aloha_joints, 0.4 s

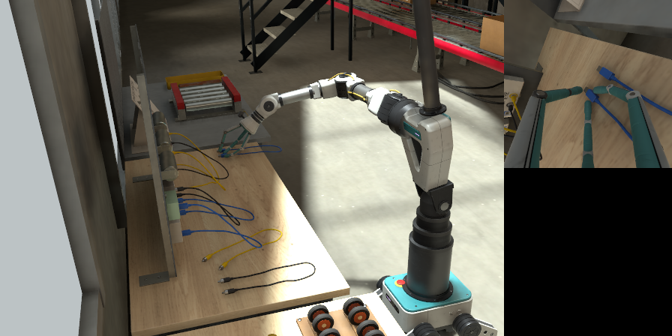R joints 123 90 -122 80 -78 33 -15, 675 -635 22, 74 -4 -67, -67 3 -74, 26, tips 0 -20 200, 17 10 200, -17 10 200. Torso joints 211. Base. Camera 1005 1561 986, -18 -88 -43, -97 23 -7
[2.139, 1.573, -2.129, 1.391, -1.361, 0.574, -0.253, 0.15, 0.000, -0.020, 0.200, 0.017, 0.010, 0.200, -0.017, 0.010, 0.200, 0.211, 0.000, 0.000, 0.000]

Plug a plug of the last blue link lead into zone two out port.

[2.111, 1.562, -2.144, 1.381, -1.334, 0.534, -0.270, 0.05, 0.000, -0.009, 0.199, 0.009, 0.005, 0.200, -0.009, 0.005, 0.200, 0.211, 0.000, 0.000, 0.000]
